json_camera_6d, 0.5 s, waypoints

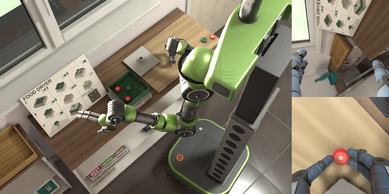R 164 -239 2087, 5 48 87, -3 88 -48, 27, tips 0 -22 145, 12 21 146, -12 21 146. L -264 127 1596, -79 11 60, 53 61 59, 126, tips 0 75 145, 12 -74 147, -12 -74 147. Camera 1763, -5 -49 -87
{"right": {"position": [0.164, -0.239, 2.087], "rotation": [0.998, 0.003, -0.055, -0.029, 0.876, -0.482], "gripper": 0.027, "thumb": [0.000, -0.022, 0.145], "index": [0.012, 0.021, 0.146], "middle": [-0.012, 0.021, 0.146]}, "left": {"position": [-0.264, 0.127, 1.596], "rotation": [0.306, -0.784, 0.540, 0.531, 0.611, 0.587], "gripper": 0.126, "thumb": [0.000, 0.075, 0.145], "index": [0.012, -0.074, 0.147], "middle": [-0.012, -0.074, 0.147]}}

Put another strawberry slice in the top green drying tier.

{"right": {"position": [0.036, -0.151, 1.941], "rotation": [0.983, -0.050, -0.178, -0.050, 0.854, -0.517], "gripper": 0.012, "thumb": [0.000, -0.019, 0.145], "index": [0.012, 0.017, 0.145], "middle": [-0.012, 0.018, 0.145]}, "left": {"position": [-0.264, 0.128, 1.596], "rotation": [0.306, -0.785, 0.539, 0.531, 0.611, 0.588], "gripper": 0.126, "thumb": [0.000, 0.075, 0.145], "index": [0.012, -0.074, 0.147], "middle": [-0.012, -0.074, 0.147]}}
